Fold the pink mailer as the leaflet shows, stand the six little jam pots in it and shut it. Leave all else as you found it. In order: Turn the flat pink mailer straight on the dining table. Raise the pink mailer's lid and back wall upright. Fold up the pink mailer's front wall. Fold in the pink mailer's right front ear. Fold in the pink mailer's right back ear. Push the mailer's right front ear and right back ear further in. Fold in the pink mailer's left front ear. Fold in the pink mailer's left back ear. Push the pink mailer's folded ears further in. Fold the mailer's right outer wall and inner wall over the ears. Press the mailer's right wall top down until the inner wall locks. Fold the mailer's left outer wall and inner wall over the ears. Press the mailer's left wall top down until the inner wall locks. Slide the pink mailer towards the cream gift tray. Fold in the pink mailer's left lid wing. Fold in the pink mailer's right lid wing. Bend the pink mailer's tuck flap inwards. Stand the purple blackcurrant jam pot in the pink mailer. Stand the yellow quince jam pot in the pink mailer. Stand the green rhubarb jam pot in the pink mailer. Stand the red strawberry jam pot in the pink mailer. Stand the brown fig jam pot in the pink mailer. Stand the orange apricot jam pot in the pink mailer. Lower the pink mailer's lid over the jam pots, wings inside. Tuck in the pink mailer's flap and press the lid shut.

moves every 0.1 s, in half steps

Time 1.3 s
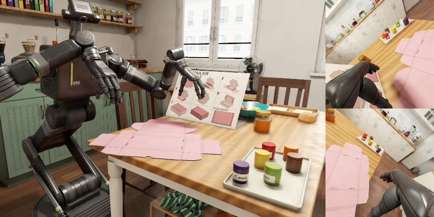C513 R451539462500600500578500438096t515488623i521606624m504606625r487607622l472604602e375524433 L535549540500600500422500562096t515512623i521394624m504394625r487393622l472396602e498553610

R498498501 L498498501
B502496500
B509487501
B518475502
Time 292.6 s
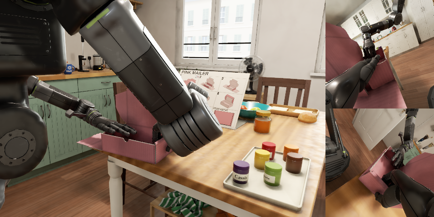C513 R504580445509598515408502539008t515539622i521563625m504561624r487560622l472562609e513532356 L453588466533586462418546534028t556396574i526360601m504346601r483355598l460376583e359519469

R498500501l500499500 Lt500500501l500501502
Ri500497499 Ll500503504
hold
R497500503
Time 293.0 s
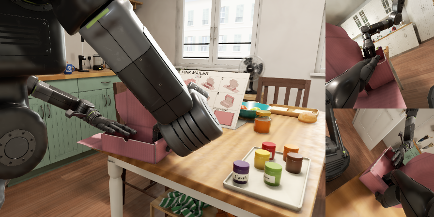C513 R504581445509598515408502539006t516540622i521562624m504560624r487560622l472562609e513532356 L453588466533586462418546534028t555396575i526360601m504346601r483355598l460379587e358519469

Ll501501502
hold
Ll500499499
R498502501 Ll500500499
hold
Rt501508498 Ll499500499
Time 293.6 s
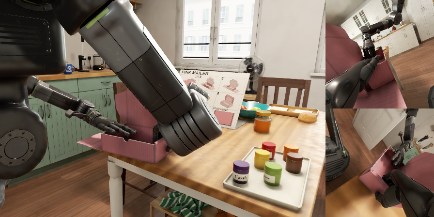C513 R504581445509598515408502539006t516540622i521561624m504560624r487560622l472562609e513532356 L453588466533587462418546534028t555396575i526360601m504346601r483355598l461379587e358519469

R496500501 Lt501500500
Rm500498500
Rt501509497
Rr500499500l500499500 Lt502501500
Rm500498499 Lt501500500
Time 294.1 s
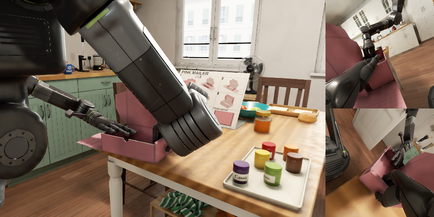C513 R504581445509598515408502539006t516540623i521561624m504560625r487559622l472561609e513532356 L453588466533586462418546534029t556396574i526360601m504346601r483355598l460379586e358519469

L499506498t499500500l500499499
L500506500500500500500t499500500
L501508502502500499500t498499500
L501508502505500497500
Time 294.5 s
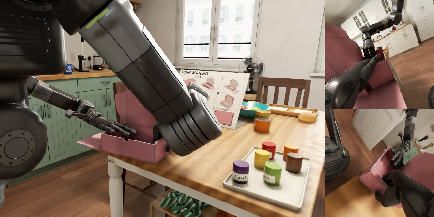C513 R504581445509598515408502539006t516540623i521561624m504560624r487559622l472561609e513532356 L453588466533587463418546534029t557396574i526359601m504346601r483355598l460378585e359519469

L501506502l500499499
L501506504504500499500t498500501
L501506504505500497500
L501506504t499501502l501500500
